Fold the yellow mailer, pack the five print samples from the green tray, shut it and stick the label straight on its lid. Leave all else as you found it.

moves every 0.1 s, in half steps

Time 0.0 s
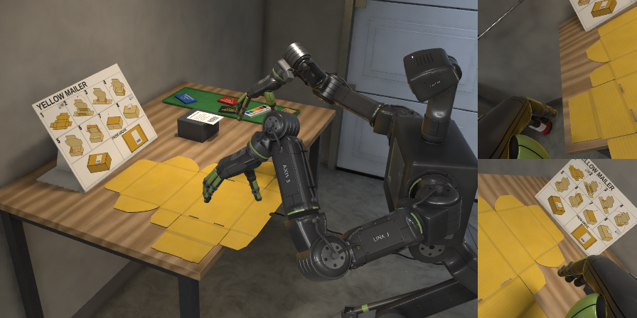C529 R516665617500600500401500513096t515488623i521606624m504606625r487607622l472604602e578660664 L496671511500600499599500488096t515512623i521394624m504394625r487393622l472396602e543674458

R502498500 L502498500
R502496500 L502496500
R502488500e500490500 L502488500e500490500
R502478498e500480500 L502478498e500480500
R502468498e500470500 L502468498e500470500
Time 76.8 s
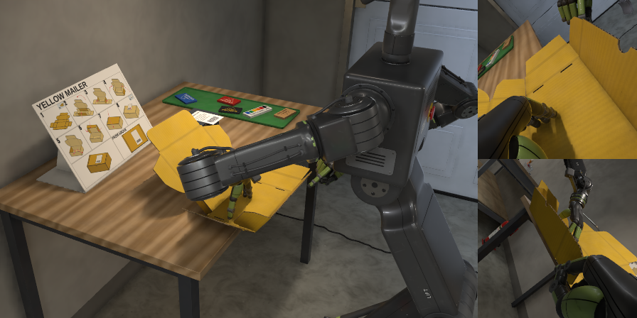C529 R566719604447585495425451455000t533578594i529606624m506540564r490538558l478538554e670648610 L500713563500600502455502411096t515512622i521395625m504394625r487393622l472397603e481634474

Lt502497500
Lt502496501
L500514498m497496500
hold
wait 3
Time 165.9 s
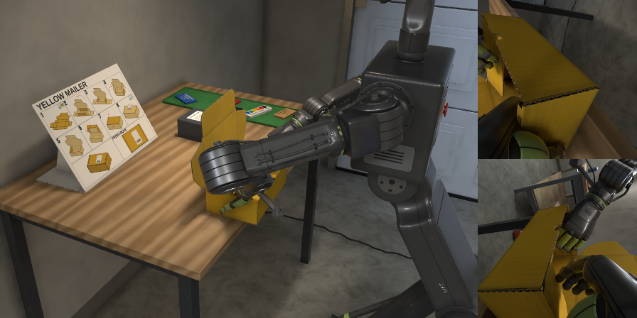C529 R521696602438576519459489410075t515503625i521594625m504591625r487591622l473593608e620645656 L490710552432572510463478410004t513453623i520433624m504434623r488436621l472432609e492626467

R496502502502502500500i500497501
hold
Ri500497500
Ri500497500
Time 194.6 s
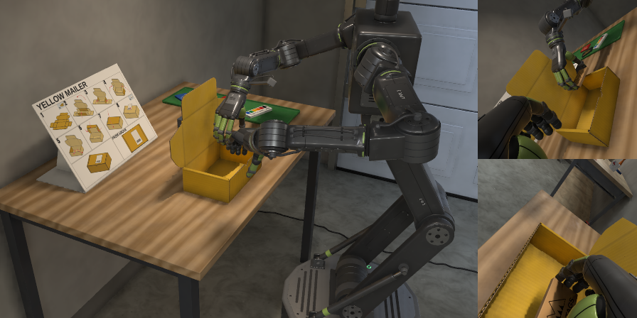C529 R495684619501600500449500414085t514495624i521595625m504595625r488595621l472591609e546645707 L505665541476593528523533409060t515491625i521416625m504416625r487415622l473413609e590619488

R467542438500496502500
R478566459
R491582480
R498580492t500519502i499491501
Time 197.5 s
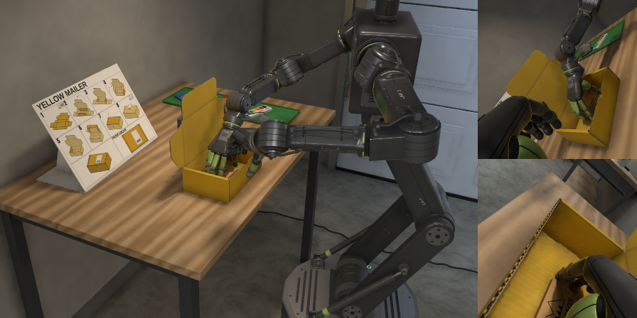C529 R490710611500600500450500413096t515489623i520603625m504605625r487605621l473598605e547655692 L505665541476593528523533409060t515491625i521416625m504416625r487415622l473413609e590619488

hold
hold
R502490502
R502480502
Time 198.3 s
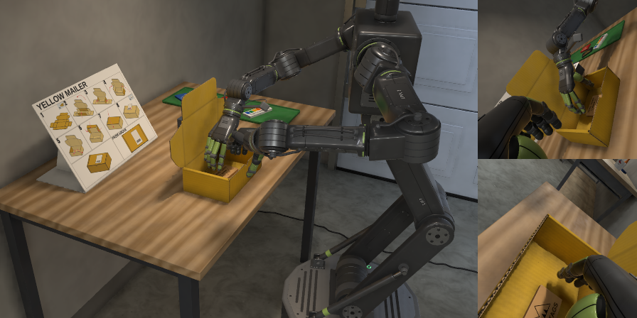C529 R491697612500600500450500413096t515489623i520602625m504605625r487605621l472603603e544650696 L505665541476593528523533409060t515491625i521416625m504416625r487415622l473413609e590619488

R504426506
R504442506
R504462504
hold
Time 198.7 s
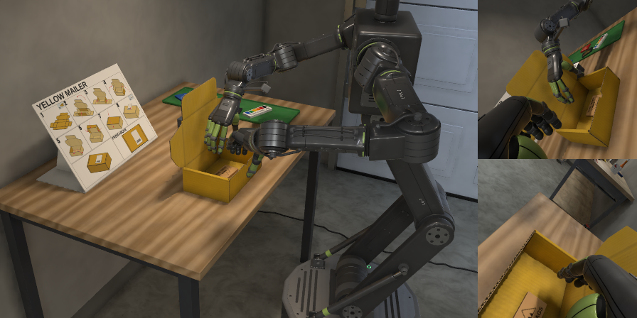C529 R491685613500600500450500413096t515489623i520602625m504605625r487605621l472603603e542645698 L505665541476593528523533409060t515491625i521416625m504416625r487415622l473413609e590619488

hold
R502498502
hold
R506498506500506500500t500511501i501490500m500488500r500488500l500491504
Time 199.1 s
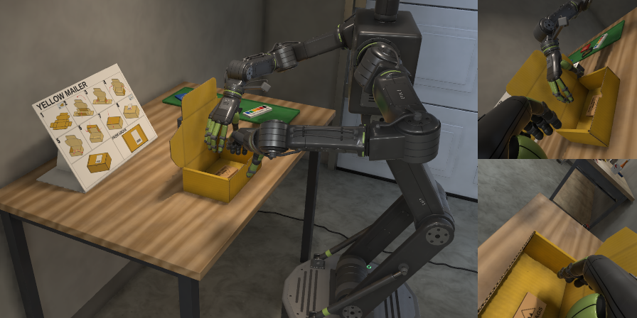C529 R491684613500600500450500413096t515489623i520602625m504605625r487605621l472603603e542644698 L505665541476593528523533409060t515491625i521416625m504416625r487415622l473413609e590619488

R511496517500520500500r500487500
R517496525500530500500t500513500i500490499m500488500r500488500l500493504
R518496531500534502500t500508500i500496500l500495502
R520496531500534502500r500494500l501494502
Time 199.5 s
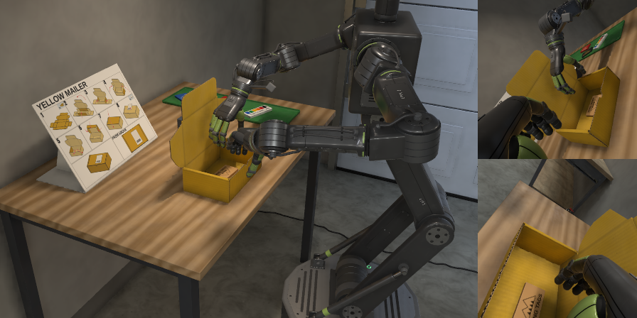C529 R494684618500600500432500427072t515504624i521590626m504591625r487591621l472593608e545646703 L505665541476593528523533409060t515491625i521416625m504416625r487415622l473413609e590619488

R520498531500536500500t500504500i500496500m500496500
R519496529500536500500t500505500i500498500m500499500l500497501e511506517
R519496529500536500500t500511500i500496500m500498500
R518496531500536500500t500503500i500499500m500499500
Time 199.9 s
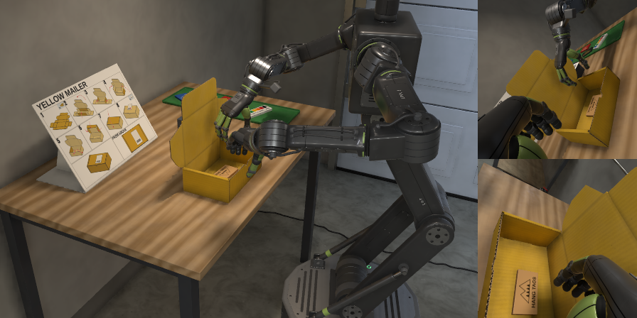C529 R498684625499600499414499449061t515512625i521587626m504589625r487587621l472589609e548649707 L505665541476593528523533409060t515491625i521416625m504416625r487415622l473413609e590619488

R518498531500534498500t500507500i500495500m500496500
R518498531502534498500t500495500i500500499m500498500
R520496531502536500500i500501500
R521496529500536500500
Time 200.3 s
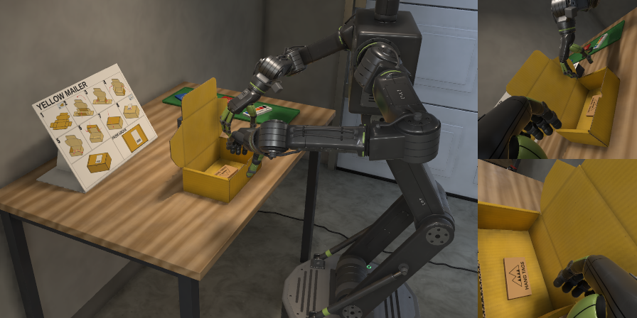C529 R502683631500600500404500474062t515509625i521586625m504586625r487587621l472589609e551652709 L505665541476593528523533409060t515491625i521416625m504416625r487415622l473413609e590619488

R519496529500536500500
R519496529502536500500
R520498531502534500500
R518498531500534500500e504506498
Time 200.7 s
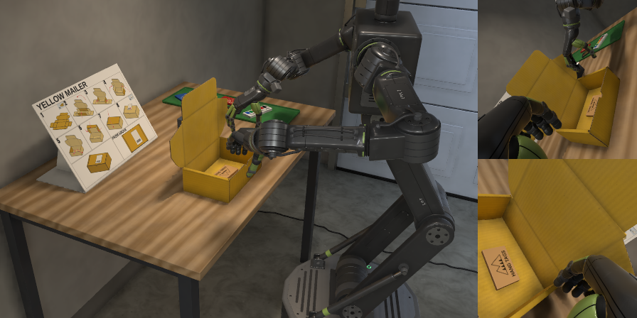C529 R506683638500600500400500501064t515508625i521586626m504587625r487587621l472589609e554655709 L505665541476593528523533409060t515491625i521416625m504416625r487415622l473413609e590619488

R518496531500536500500
R519496529500536498500
R521498529500534498500
R520498531502534500500
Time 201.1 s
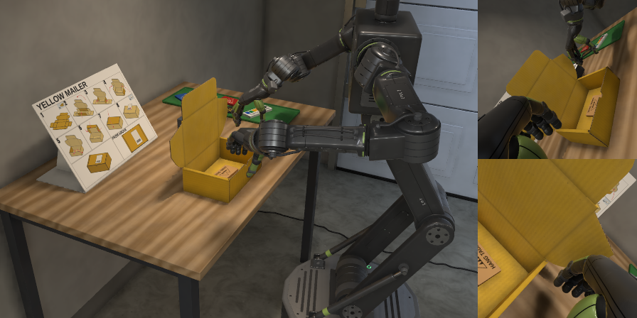C529 R510683644500600500404500528064t515508625i521586626m504587625r487587621l472589609e555657708 L505665541476593528523533409060t515491625i521416625m504416625r487415622l473413609e590619488

R518496533502536500500
R520496537500536500500e489478513
R521500549500534500500e474432543
R522500569502530500500e481416561
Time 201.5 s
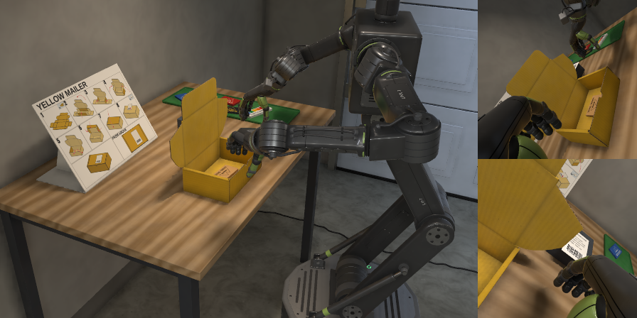C529 R514683653499600500415499552064t515508625i521586626m504587625r487587621l472589609e553652712 L505665541476593528523533409060t515491625i521416625m504416625r487415622l473413609e590619488

R524502585502524498500e504426572
R523504593500518498500e524430579
R521504595500512498500e540438580
R519504595500508498500e558458575
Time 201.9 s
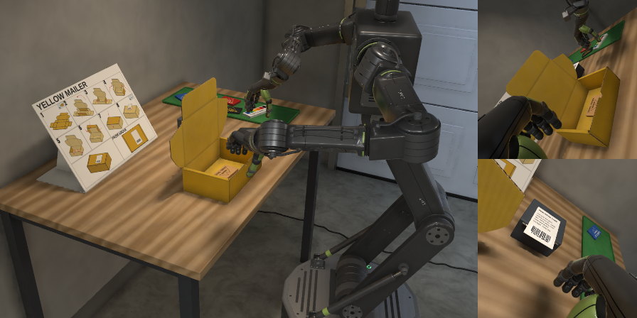C529 R519684674500600500422500562064t515508625i521586626m504587625r487587621l472589609e558636729 L505665541476593528523533409060t515491625i521416625m504416625r487415622l473413609e590619488

R519504593500506500500e572474570
R519504593500506500500e579476564
R519504595500506500500e581470556
R519504595500508500500e585474551
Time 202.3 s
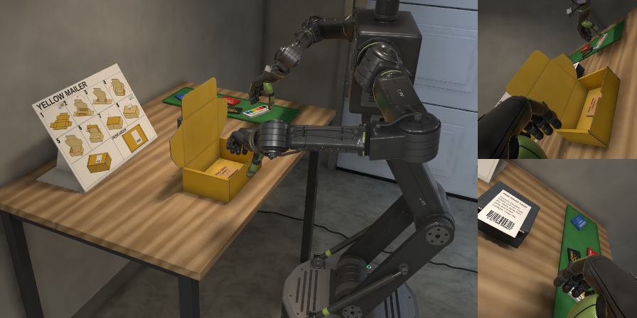C529 R523685694500600500425500566064t515508625i521586626m504587625r487587621l472589609e576630744 L505665541476593528523533409060t515491625i521416625m504416625r487415622l473413609e590619488

R519506595500508500500e588478541
R519506595500506500500
R517504595500506500500
R519504593500508500500
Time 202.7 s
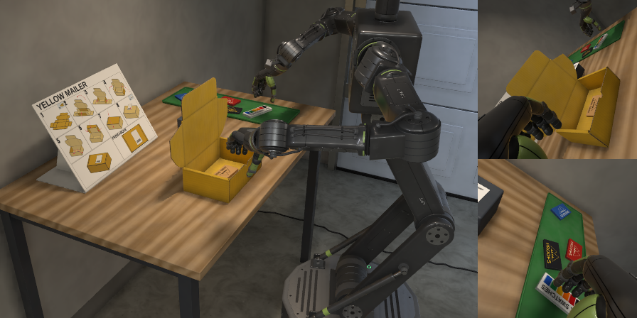C529 R527687715500600500429500570064t515508625i521586626m504587625r487587621l472589609e595624751 L505665541476593528523533409060t515491625i521416625m504416625r487415622l473413609e590618488

R519504593500508500500
R516504585502506500500
R513502567502504502500
R510502541
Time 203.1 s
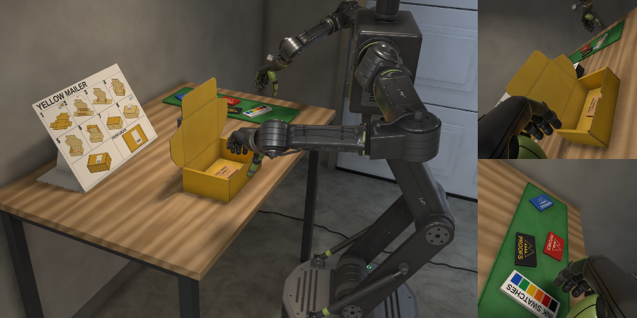C529 R530687732500600500432500573064t515508625i521586626m504587625r487587621l472589609e608618754 L505665541476593528523533409060t515491625i521416625m504416625r487415622l473413609e590618488

R505500516500502500500
hold
R500498500
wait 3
R500500498
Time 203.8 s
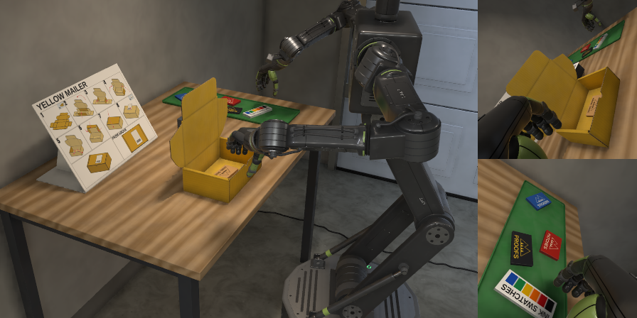C529 R530688733500600500432500573064t515508625i521586626m504587625r487587621l472589609e610618754 L505665541476593528523533409060t515491625i521416625m504416625r487415622l473413609e590618488

hold
R500500500
hold
hold
R490516503i500501500r500498500l500498500
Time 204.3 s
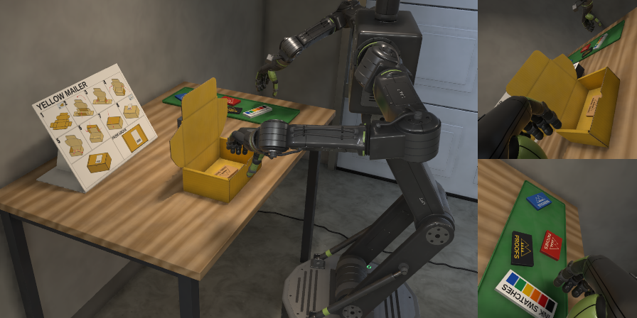C529 R530688733500600500432500573064t515508625i521586626m504587625r487587621l472589609e609618754 L505665541476593528523533409060t515491625i521416625m504416625r487415622l473413609e590618488

R478534509t500505500i500498500m500499500
R467548512500502500500t500501500m500498500l500499500
R463556514t500506500i500497500
R469552512500502500500t500499500i500499500
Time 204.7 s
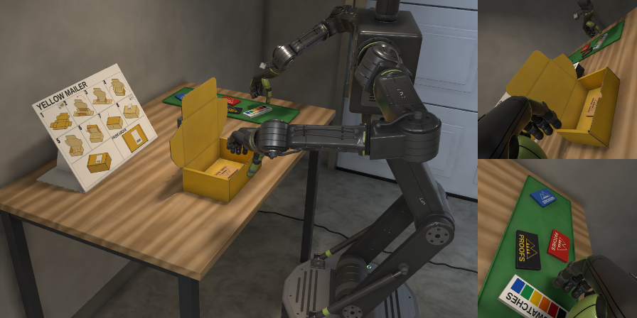C529 R523698735500600500433500574059t515511625i521585626m504585625r487585621l472587609e602623753 L505665541476593528523533409060t515491625i521416625m504416625r487415622l473413609e590619488

R481544509
R492536504e480512495
R498532502
R500528500
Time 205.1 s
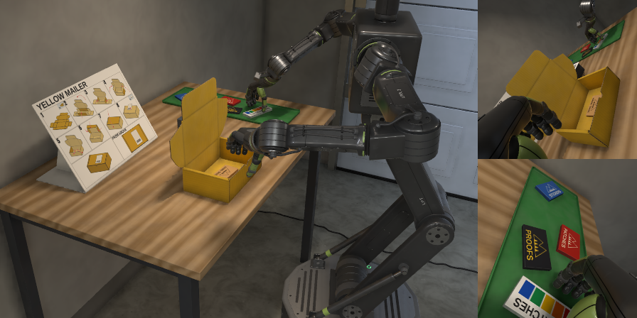C529 R520707736500600500433500574060t515510625i521584626m504585625r487585621l472587609e598627752 L505665541476593528523533409060t515491625i521416625m504416625r487415622l473413609e590619488

R504526500
R502514500
hold
hold
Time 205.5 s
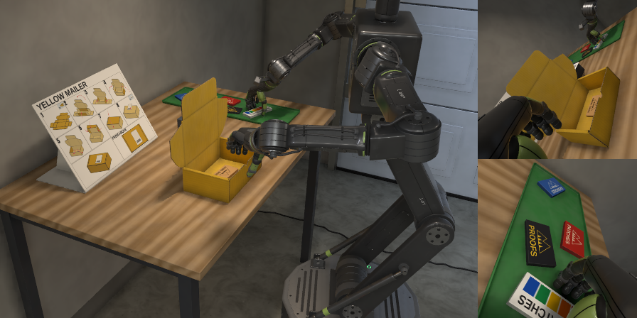C529 R520710736500600500433500574059t515510625i521584626m504584625r487585621l472587609e597628751 L505665541476593528523533409060t515491625i521416625m504416625r487415622l473413609e590619488

Rt500511500i500488500m500488500r500488500l500488500
hold
Rt500511500i500488500m500488500r500488500l500489500
Rt500503499i500498499m500499499r500495500
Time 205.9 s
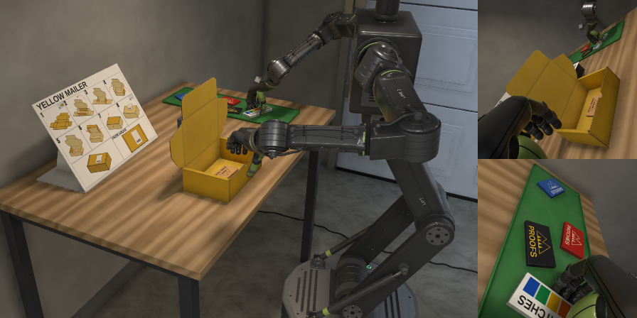C529 R520710737500600500433499574042t515517625i521575626m504574626r487574622l472575609e597628751 L505665541476593528523533409060t515491625i521416625m504416625r487415622l473413609e590619488

Rt500510498i500498499m500499499r500499500
Rt501517497i500495499m500498499r500498500
Rt500517497i500493499m500497499
Rt500517497i500490499m501494499r501497499l500498500
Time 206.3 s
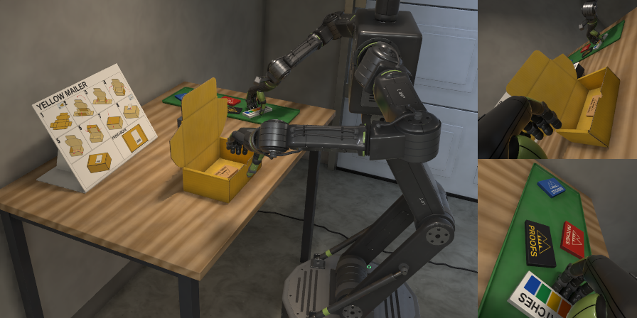C529 R520710736500600500433500574040t516520624i521575625m504575625r487574622l472572609e597628751 L505665541476593528523533409060t515491625i521416625m504416625r487415622l473413609e590619488

Rm501493499r501496499
hold
Rr500497499
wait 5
R504476500
R502448496
R499430480500498500500
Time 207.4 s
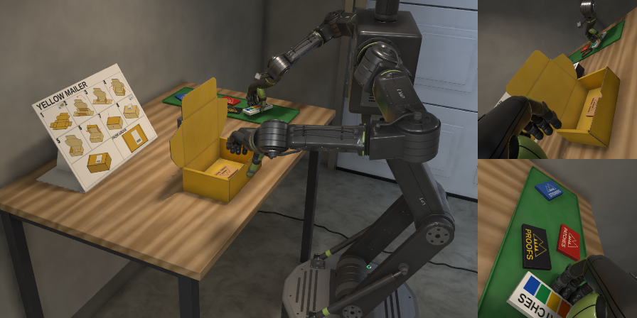C529 R520705736500600500433500574040t516519624i521574626m504574625r487573621l472571609e599626752 L505665541476593528523533409060t515491625i521416625m504416625r487415622l473413609e590619488

R498430458
R498450432500496500500t499517496r500498500
R495470414500492500500
R495480408500492500500e447514485
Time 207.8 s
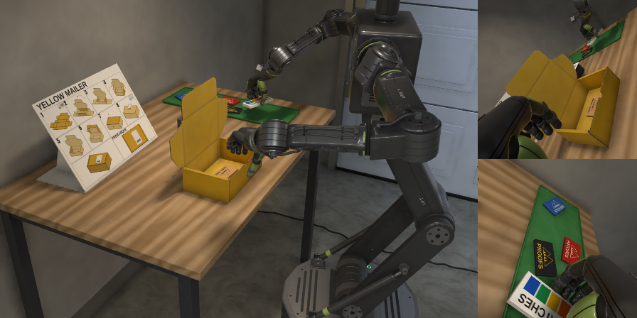C529 R519694722500600500430500572040t516519624i521574626m504574625r487574622l472571609e595626751 L505665541476593528523533409060t515491625i521416625m504416625r487415622l473413609e590619488

R495482408500494500500
R497484408500494500500
R497484408498492500500
R497482408500492500500
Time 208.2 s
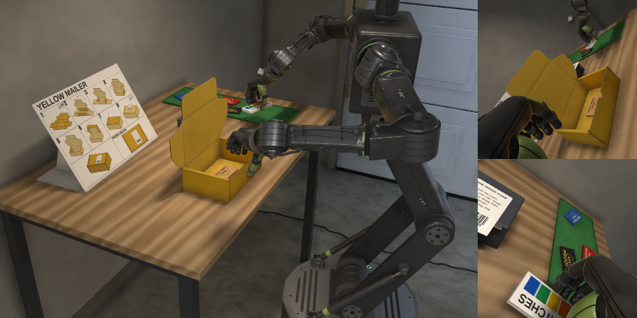C529 R518691702500600500427500568040t515519624i521574626m504574625r487574622l472571609e581631746 L505665541476593528523533409060t515491625i521416625m504416625r487415622l473413609e590619488

R497482406500494500500e426522456
R495484408500494500500e425518450
R495484408500492500500e429520446
R497482408498492500500e431520438
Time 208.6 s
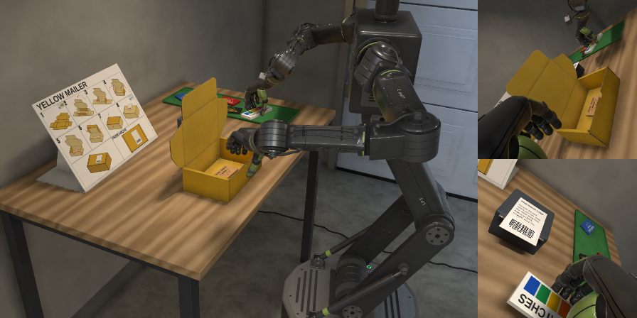C529 R516688681500600501423499564040t515519624i521574626m504574625r487574622l472571609e565636735 L505665541476593528523533409060t515491625i521416625m504416625r487415622l473413609e590619488

R497482408498494500500e433518432
R497482410500494500500e432502428
R493484409500492500500e426474426
R485486409500490500500e426454424
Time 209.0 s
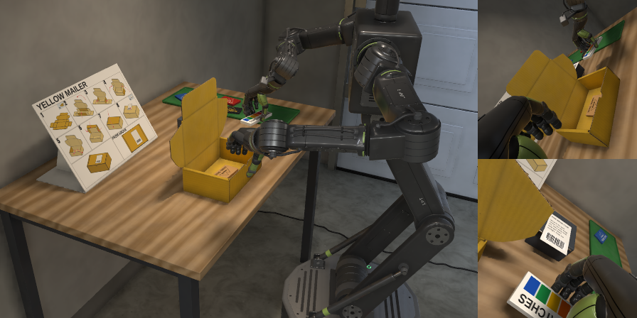C529 R515684660500600500420500560040t515519624i521574626m504574625r487574622l472571609e549636719 L505665541476593528523533409060t515491625i521416625m504416625r487415622l473413609e590619488

R479490411500490500500e432444420
R470492414500490500500e444450419
R462496418498490500500e460474422
R458498420498490500500e472494426
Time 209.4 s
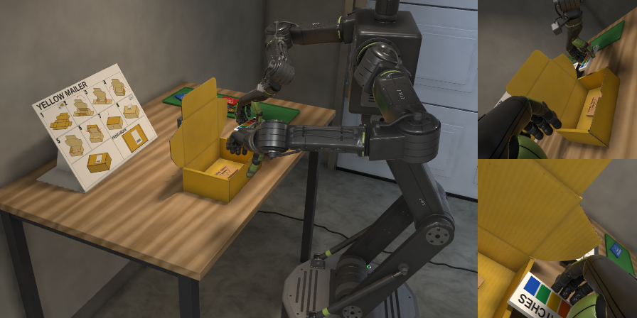C529 R508683640500600500416500554040t515519624i521574626m504574625r487574622l472571609e537626702 L504665541476593528523533409060t515491625i521416625m504416625r487415622l473413609e590619488

R456498422498490500500e478500425
R454498421500490500500e482500425
R454502421500488502500
R456514424498490502500e498530426
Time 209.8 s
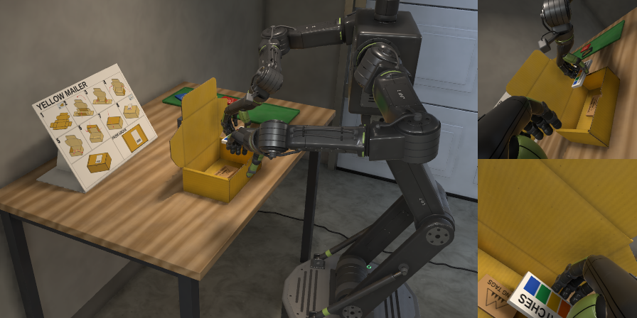C529 R497684622501600501412500547040t515519624i521574626m504574625r487574622l472571609e533626685 L505665541476593528523533409060t515491625i521416625m504416625r487415622l473413609e590619488

R462530432498492502500e508550430
R474558453500494502500e517562445
R487576473e522566459
R497574490e527568475
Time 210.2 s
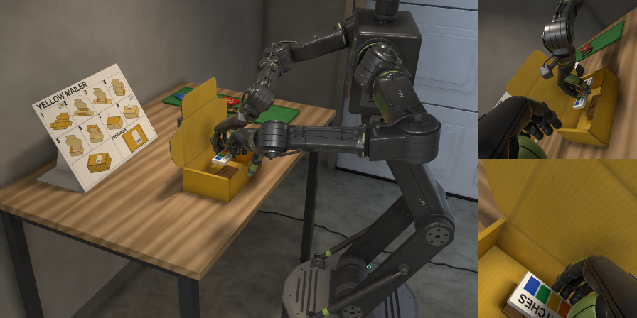C529 R490695611501600501410500543040t515519624i521574626m504574625r487574622l472571609e536639673 L505665541476593528523533409060t515491625i521416625m504416625r487415622l473413609e590619488

R500562496498500502500e525554483
R502550500e519536489
R502538502e515528491
R502520502e510520495
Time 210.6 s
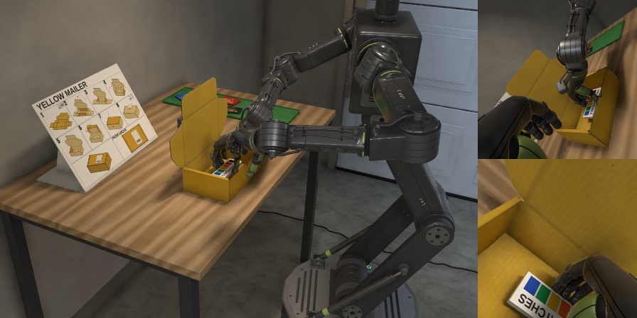C529 R490707610500600500410500543040t515519624i521574626m504574625r487574622l472571609e540648670 L505665541476593528523533409060t515491625i521416625m504416625r487415622l473413609e590619488

hold
hold
hold
hold
R502498502
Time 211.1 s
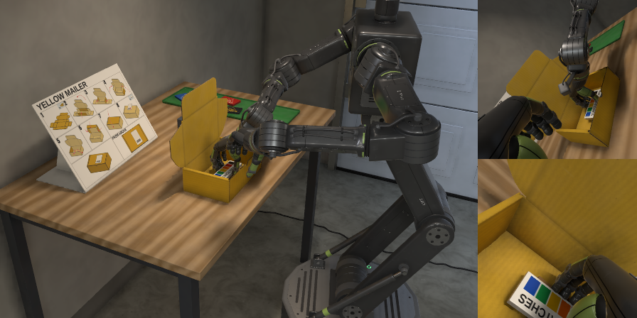C529 R490708610500600500410500543040t515519624i521574626m504574625r487574622l472571609e541649670 L505665541476593528523533409060t515491625i521416625m504416625r487415622l473413609e590619488

R504498504
hold
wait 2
R502496502t500509499i500496499m500497499r501498500
Rt501500500i500499500m500499500r500499500
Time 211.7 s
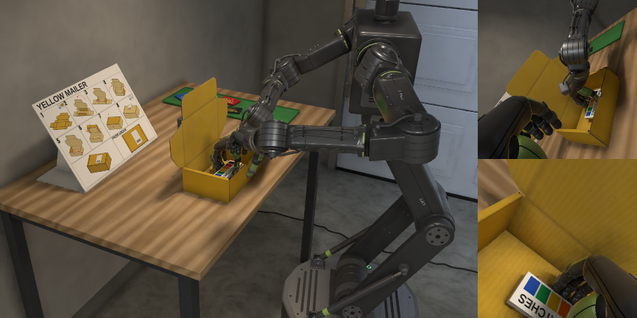C529 R490708610500600500410500543040t515519624i521575626m504574625r487574622l472571609e541649671 L505665541476593528523533409060t515491625i521416625m504416625r487415622l473413609e590619488

R502494502t500498500i500502500m500502500r500502500l500502500
R502490502t500496500i500504500m500504500r500505500l500505500
R502472502t499491500i500511500m500511500r500511500l500515500
R504450506t499479500i500521500m500520500r500517501l499523497
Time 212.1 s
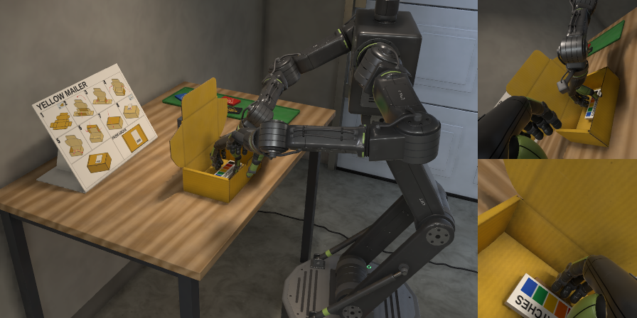C529 R490705610500600500410500543050t516514625i521580626m504579626r488579622l472578610e540648671 L505665541476593528523533409060t515491625i521416625m504416625r487415622l473413609e590619488

R506426508t500477500i500523500m500524500r500521500l499524494
R507412512500498500500t500481498i500515499m500519499r500517499l501516494e481462517
R515420527500488500500i500507498m500510499r500512499l501508496e484462539
R524438543500476500500t500497499r500507499e493472566
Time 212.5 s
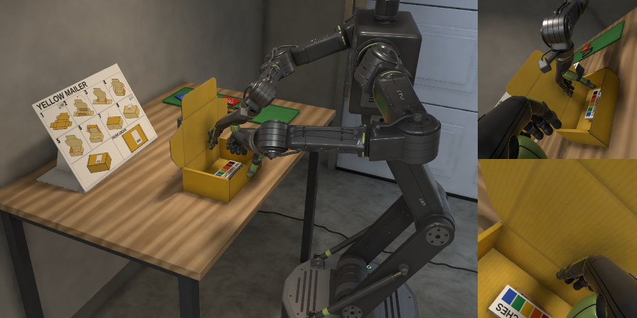C529 R492689613500600500408500540096t515490623i521600626m504604625r487602622l472602604e537641678 L505665541476593528523533409060t515491625i521416625m504416625r487415622l473413609e590619488

R531464554500468498500t500499500e502484580
R535486556500466498500e510490585
R535494558500464500500
R535496556500464500500
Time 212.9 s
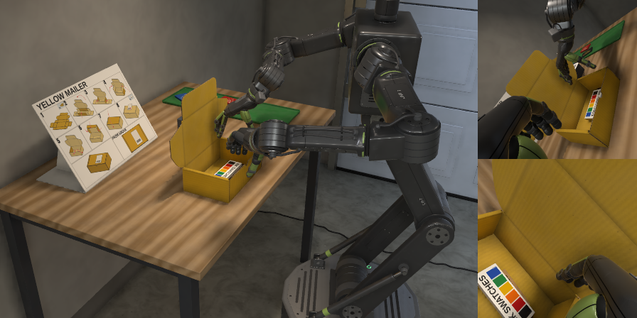C529 R499684625500600500401500515096t515489623i521600626m504605625r487605621l472603603e539638697 L505665541476593528523533409060t515491625i521416625m504416625r487415622l473413609e590619488

R535496556500464498500
R535496556500464498500
R533496558500464500500
R533496560500464500500
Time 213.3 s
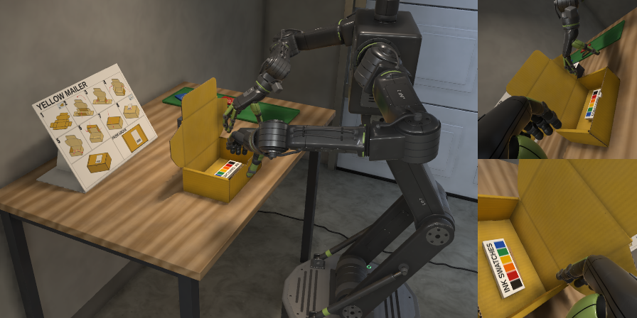C529 R506683637500600500401500487096t515489623i521600626m504605625r487605621l472603603e547636716 L505665541476593528523533409060t515491625i521416625m504416625r487415622l473413609e590619488

R535496566500464500500e556472585
R534498574498466500500e566468584
R526500585498476498500
R515502595
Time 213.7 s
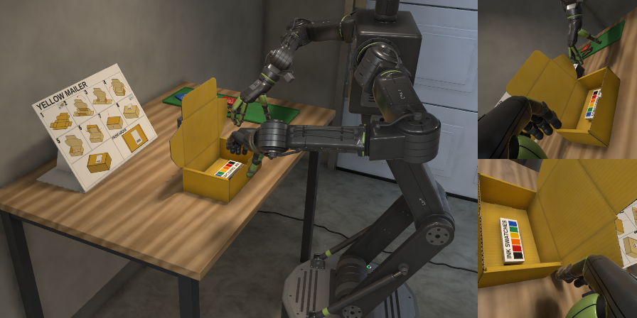C529 R513683654500600500407500464096t515489623i521600626m504605625r487605621l472603603e562630735 L505665541476593528523533409060t515491625i521416625m504416625r487415622l473413609e590619488

R501500598500504500500
R493504598500516500500
R487506595500522500500
R487504595500522500500e553478529
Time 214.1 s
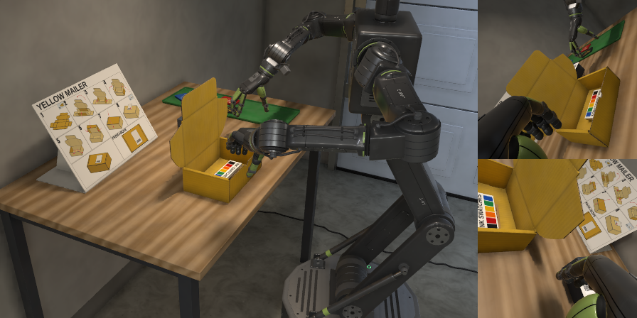C529 R511684675500600500404500472096t515489623i521600626m504605625r487605621l472603603e577626745 L505665541476593528523533409060t515491625i521416625m504416625r487415622l473413609e590619488

R487504597500522498500
R487504597500524500500
R489506598500524500500
R489504598502522500500
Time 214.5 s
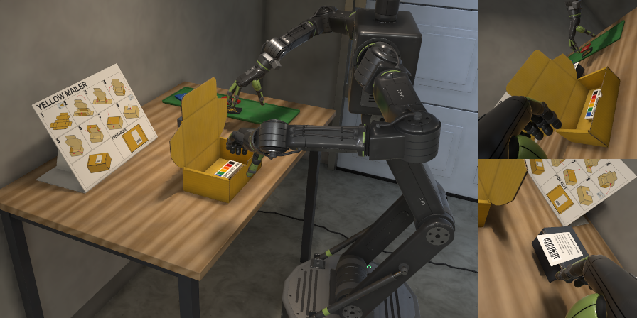C529 R508685696500600499401500490096t515489623i521600626m504605625r487605621l472603603e588622750 L505665541476593528523533409060t515491625i521416625m504416625r487415622l473413609e590619488

R487504597502522500500
R487504595500522500500
R487506595500522500500
R487504597500522500500
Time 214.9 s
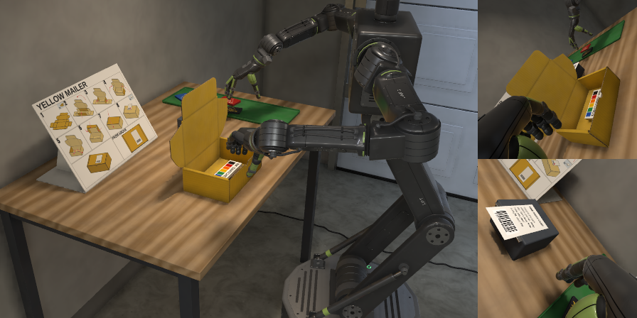C529 R505686718500600500400500506096t515489623i521600626m504605625r487605621l472603603e595621752 L505665541476593528523533409060t515491625i521416625m504416625r487415622l473413609e590619488

R487504595500522500500e510490503
R487504593502522500500e508492502
R490502576502518502500e506494502
R493502556500514502500
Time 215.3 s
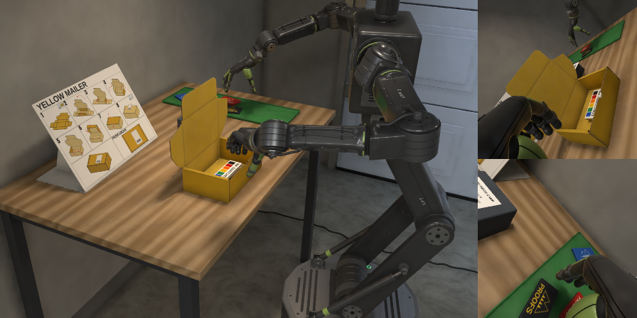C529 R503688737500600500402500522096t515489623i521600626m504605625r487605621l472603603e597619753 L505665541476593528523533409060t515491625i521416625m504416625r487415622l473413609e590619488

R496498530500508500500
hold
R502498500
hold
R502498500
